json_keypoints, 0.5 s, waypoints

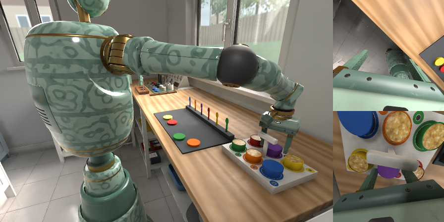R 383 -626 58, 1 0 -100, 9 100 0, 66. L 469 279 188, 0 0 -100, 0 -100 0, 110. Base. Camera -271 -686 419, 69 63 -36, 66 -75 -4
{"right": {"points": [381.1, -626.7, 178.4, 378.8, -669.0, 58.2, 386.3, -583.7, 58.6]}, "left": {"points": [469.5, 278.6, 307.7, 469.4, 213.6, 187.7, 469.4, 343.6, 187.7]}, "base": [0.0, 0.0, 0.000]}

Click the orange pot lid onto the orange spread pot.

{"right": {"points": [380.5, -621.1, 248.9, 378.2, -663.4, 128.7, 385.7, -578.2, 129.1]}, "left": {"points": [469.5, 278.6, 307.5, 469.5, 213.6, 187.5, 469.4, 343.6, 187.5]}, "base": [-0.1, 0.1, 0.000]}
